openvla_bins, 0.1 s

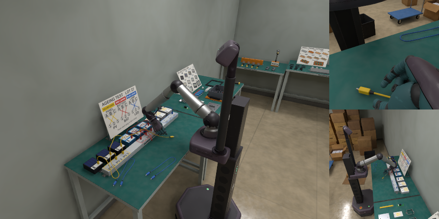R 9 187 1744, 58 65 49, 21 46 -86, 13, tips 15 27 124, 15 66 125, 7 44 74, -10 41 66, -21 39 60. Base. Camera 1040, 0 -88 -47

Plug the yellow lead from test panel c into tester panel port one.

131 130 129 128 128 128 33 128 128 128 128 128 128 128 128 128 128 128 128 128 128 128 128 128 128
